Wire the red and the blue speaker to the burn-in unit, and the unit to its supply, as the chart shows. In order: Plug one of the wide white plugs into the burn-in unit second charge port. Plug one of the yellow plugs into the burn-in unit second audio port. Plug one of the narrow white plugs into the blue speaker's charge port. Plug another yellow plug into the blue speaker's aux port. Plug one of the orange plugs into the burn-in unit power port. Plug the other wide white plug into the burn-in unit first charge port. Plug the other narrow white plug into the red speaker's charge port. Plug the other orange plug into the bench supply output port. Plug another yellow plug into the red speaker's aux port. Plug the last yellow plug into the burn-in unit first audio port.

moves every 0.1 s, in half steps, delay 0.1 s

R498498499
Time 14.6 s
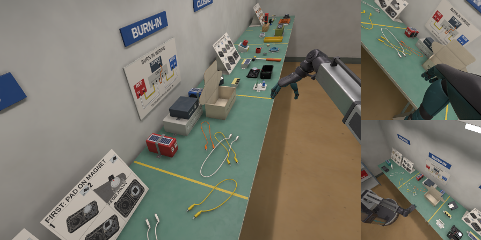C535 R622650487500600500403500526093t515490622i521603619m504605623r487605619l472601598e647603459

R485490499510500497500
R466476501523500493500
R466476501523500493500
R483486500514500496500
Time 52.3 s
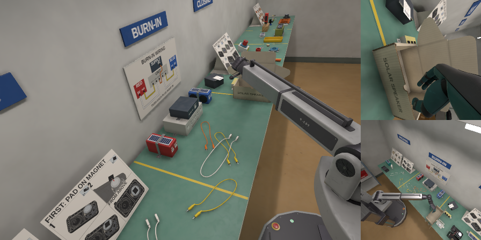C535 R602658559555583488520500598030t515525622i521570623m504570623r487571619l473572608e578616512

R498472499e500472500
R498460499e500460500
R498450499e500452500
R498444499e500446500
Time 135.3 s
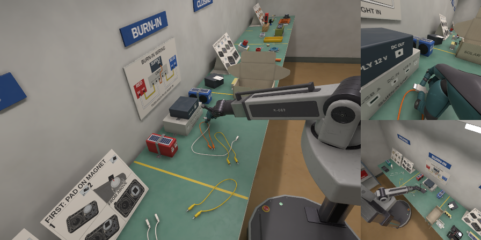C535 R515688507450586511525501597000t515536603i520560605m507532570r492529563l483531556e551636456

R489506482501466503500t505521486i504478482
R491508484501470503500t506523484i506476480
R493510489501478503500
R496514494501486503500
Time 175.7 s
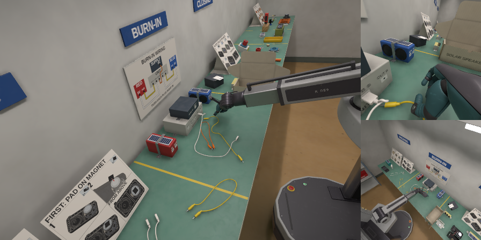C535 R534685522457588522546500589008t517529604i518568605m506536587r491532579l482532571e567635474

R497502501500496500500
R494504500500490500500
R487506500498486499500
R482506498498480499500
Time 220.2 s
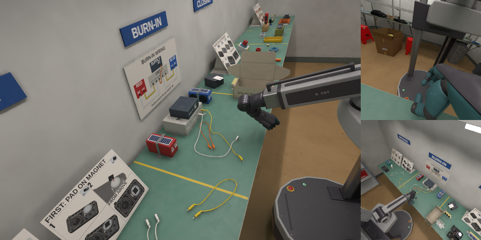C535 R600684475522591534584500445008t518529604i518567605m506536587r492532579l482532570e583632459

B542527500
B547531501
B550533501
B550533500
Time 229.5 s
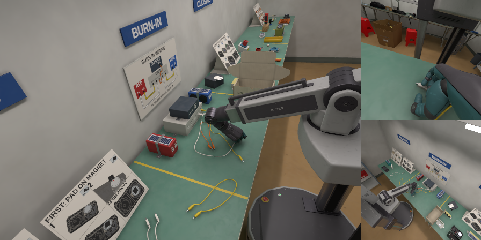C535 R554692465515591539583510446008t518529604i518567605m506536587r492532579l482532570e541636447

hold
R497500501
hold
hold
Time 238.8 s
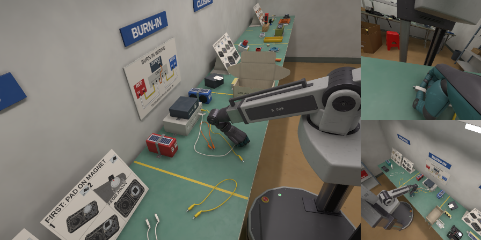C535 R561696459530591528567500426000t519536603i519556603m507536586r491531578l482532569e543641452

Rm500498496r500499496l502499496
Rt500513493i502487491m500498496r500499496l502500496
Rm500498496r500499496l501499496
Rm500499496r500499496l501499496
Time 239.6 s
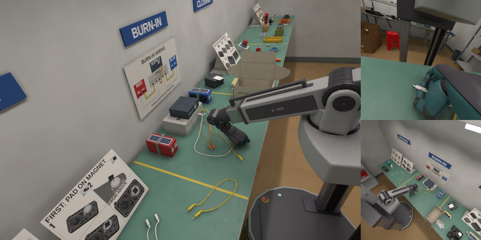C535 R561696459530591528567500426000t519538603i520555603m507532577r492529570l484530560e543641452

R485470506504500506500t501512492i503488492m500500496r500500496l501501499
R477458507506498508500t500507496i502492496m500500496r500500496l501501498
R465444509508496513500l500501499
R453432514511496517500t500507495i501491495m500501498r500500497
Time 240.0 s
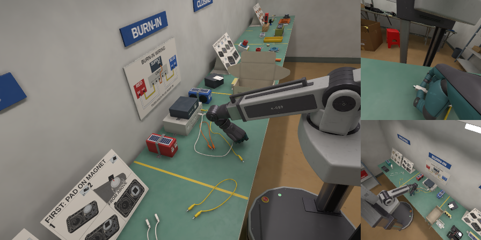C535 R557689461524592531567507426000t518538604i521556603m507532571r492528566l484531557e543631451

R445420519512496519500t501510494i499489493
R438414525514498522500t502511492i499488492
R440414532518512521500t502513491i500487491
R444416540524528521500t503515489i503486489
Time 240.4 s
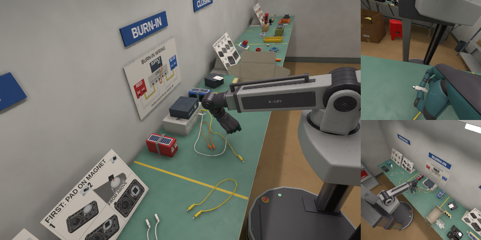C535 R546673464512591539567522429000t517538604i520556603m507533570r492528564l483531556e540617450

R451424544530546519500t502516488i503484488
R458434547532560517500
R467444548530566517500
R475452548527566520500
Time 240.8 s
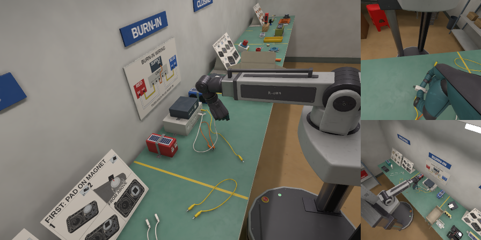C535 R535655475517582554532548418000t518538604i520555603m507533570r492528564l483531556e535599458

R484460547528562529500
R491468544531556538500
R496472543531556540500
R497474546526558541500
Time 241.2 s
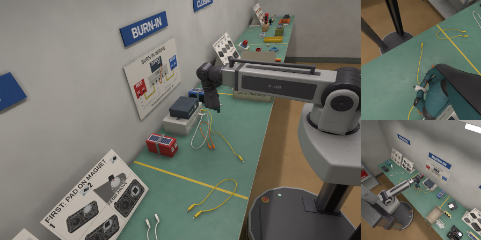C535 R533647484525576560488564424000t518538604i520555603m507533570r492528564l483531556e540592461

R498478550519562536500
R501480553512564532500
R504484556505568527500
R507486560499570523500
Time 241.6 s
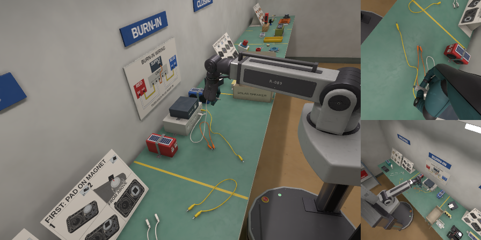C535 R533642494533574558441564451000t518538604i520555603m507533570r492528564l483531556e548588465

R507490560493572514500
R509494560489572509500
R512500559484572505500
R514502558482570502500t502512491i502488492r500500498
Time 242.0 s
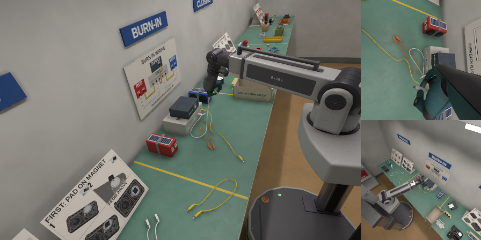C535 R536640507550582527416554493000t518538604i520555603m507533570r492528564l483531556e550585484

R517506556489570509500t501507495i501492496m500500499l501500500
R519508555499570516500i501493496
R522510552504572520500t501508494i501492495
R525512551505572523500t501510493i502490493
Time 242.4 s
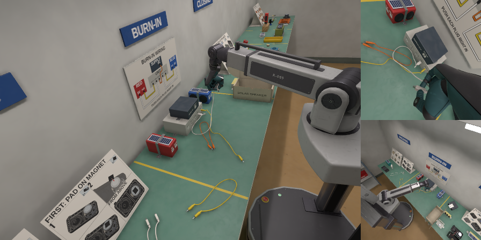C535 R540642518548588494419547534000t518538604i519556604m507533570r492528564l483531556e556586496

R525518551503570522500t502511492i503488492l500500501
R526522549502570524500t502513491i503487491
R526524547502570526500t502515490i503486490
R529528546500570525500t502516489i504484489
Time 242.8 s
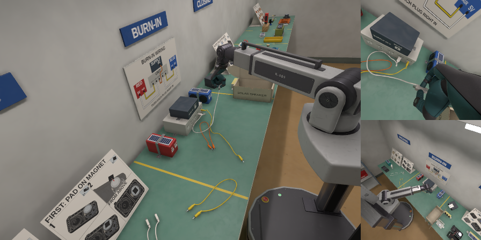C535 R545646528523594475441534573000t519538604i519556603m507532569r492528564l483531556e566591502

R529532546500570525500
R529538544499568527500
R530542542497568528500
R529548539497568528500
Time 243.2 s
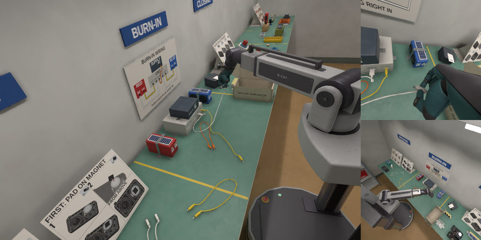C535 R550653538489595470480528594000t519538604i519555603m507532569r492528564l483531556e577599505

R529556538497568528500
R528564535494568530500
R526574534492568529500
R524582529491562526500
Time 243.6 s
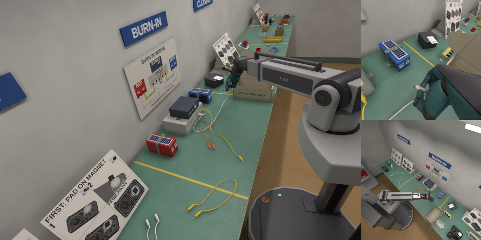C535 R556666547455587480522533592000t519538604i519555603m507532569r492528564l483531556e585613507

R516580522490540516500
R507572515492516504500
R503554510494504498500
R501538504495502496500
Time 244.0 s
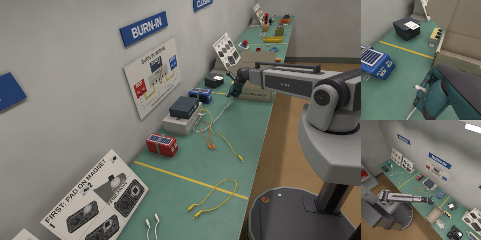C535 R559682552442581487540542582000t519538604i519555603m507532569r492528564l483531556e587626511

R499530502t501515489i503486490
R497524501497500497500t501510493i502490494l501500500
R498514499t501507495i502493496
Ri501493496
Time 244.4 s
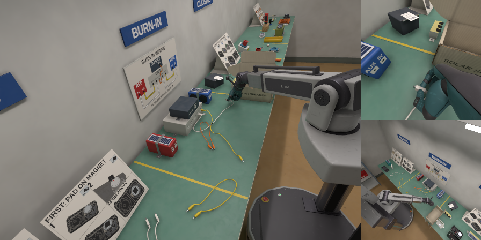C535 R559687552443581485541543580000t518538604i520556604m507532569r492528564l483531556e586629512

hold
Ri500492495l500500501
hold
hold
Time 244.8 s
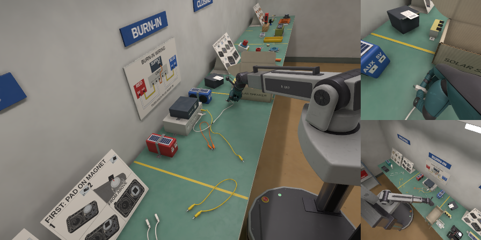C535 R559688552444581485541543580000t519538604i519556604m507532569r492528563l483531556e586629512

R496500499497508501500
R495502496494518504500
R496504494492528506500
R496504494489536507500
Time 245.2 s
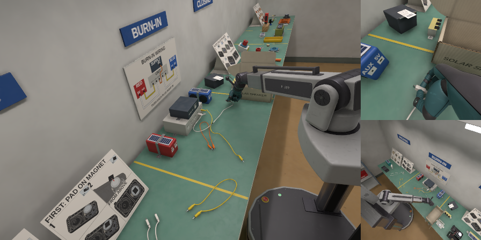C535 R559688552441580487545546577000t519538604i519556604m507532569r492528563l483531556e585629512

R494504492486542510500
R492506491486544510500t500508495i502491495m500500501l501500501
R494506492489542509500t500510493i502490493
R494506494489536507500t501509494i502490494m500500501
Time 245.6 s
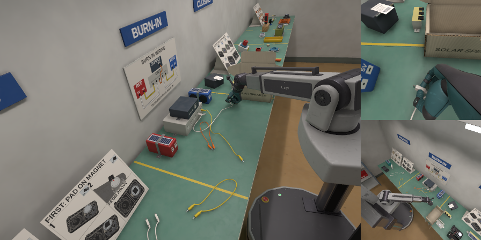C535 R558689550433575501564556552000t519538604i520556604m507532570r492528563l483531556e582630509

R495506496492524506500t501507495i500492495m500500499
R494510498495514502500m500500499
R496514499497506501500
R498516499
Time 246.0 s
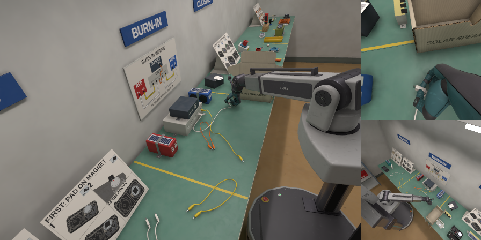C535 R557690550431572508569561539000t519538604i519556604m507532569r492528563l483531556e581631509

R498512499
hold
hold
hold
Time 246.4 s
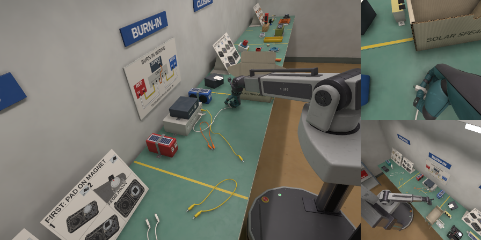C535 R557693550431572508569561538000t519538604i519556604m507532569r492528563l483531556e581633509

R498498499500502500500t500504498i501496498
R500496500t499500500i499500500r500500501l500500501
R503496503t500499500i500501500r500500501l499500500
R507494504i500500499r500500499l501500500
R507484504i500499499r500500499l501500500
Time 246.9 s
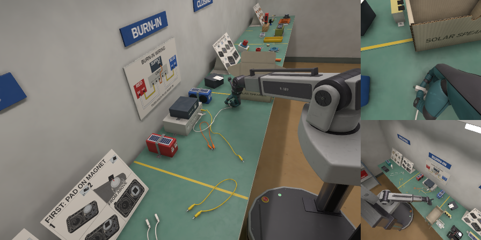C535 R557692550431572509569561538000t518537604i519558604m507532569r492528564l482531556e582632510

R505478504501500498500t500499500i500499500
R502484501504500495500t500495500i499503501
R501492496508500490500t499491501i499509501m500500503r500500503l499501504
R499494491510500484500t500490500i499511501m500502511r499501509l500500505
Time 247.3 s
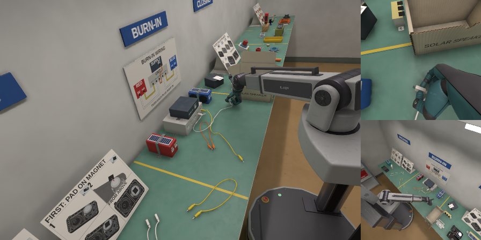C535 R559689551433574510571559539000t518533604i519560605m507532569r493528564l483531556e581629508

R499494489512500479500t499496500i499506500m500501508r499501507l500500510
R501496485514502473500t500501500i500501500m499502509r499502508l500500510
R501496484517502470500m499503508r500501503l500500506
R499494485517500468500m500501503r500501503l500500504
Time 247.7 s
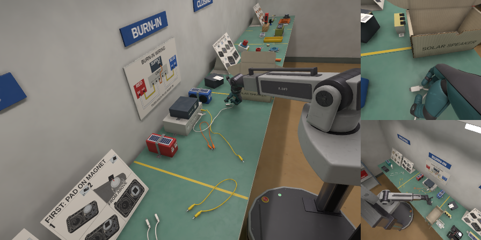C535 R560688548447583518580542543008t518528604i518567605m507534580r492530574l482531566e575629501

R499492485517500468500m500501503r500501503l500501502
R499494485517500468500m500501503l500501502
R499496485517500470500l500501502
R500496487515500475500l500501502
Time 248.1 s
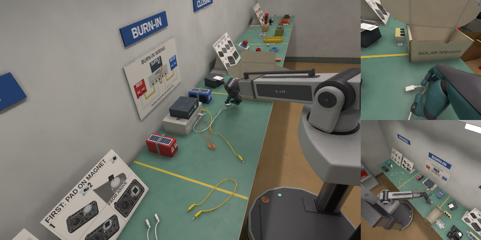C535 R561687546465589527586520547007t518529605i518567605m506535584r492531578l482531569e568630495

R499498491511502480500
R498498493507502486500
R498498495505500491500
R499500497
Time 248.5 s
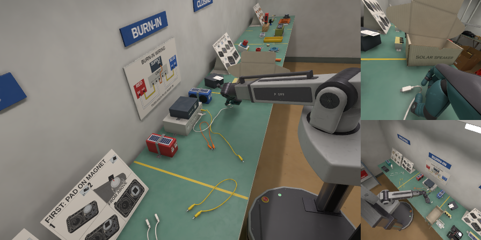C535 R562686544479591536588501548008t518529604i518567605m506536586r492531578l482532570e562633490

R498502499501500498500
hold
hold
hold
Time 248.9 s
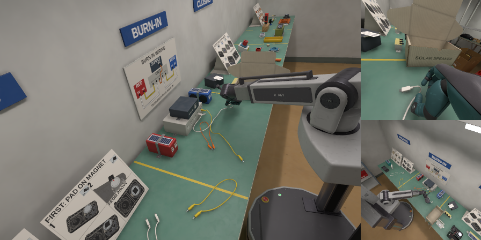C535 R562686543480591536588500548008t518529604i518567605m506536586r492531578l482532570e562633490

hold
R497500508499490497500
R493500514495478496500
R490500522494468494500
R488498528492458491500
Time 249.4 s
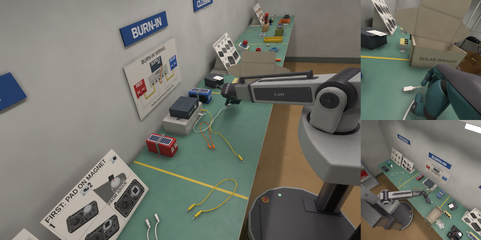C535 R561686546478593530580499560008t518529604i518567605m506536586r492531578l482532570e564633492

R487498532492452491500
R487500532492450491500
R489504526492454491500
R494508519494464494500
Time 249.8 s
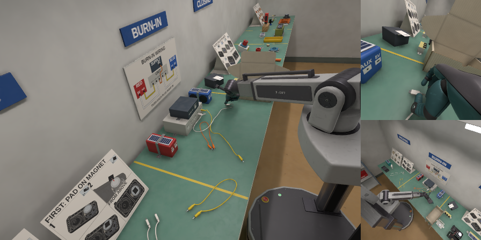C535 R558686552477596516554499584008t518529604i518567605m506536586r492531578l482532570e569632498

R496520511497480497500
R500530506
R502532501
R503530499
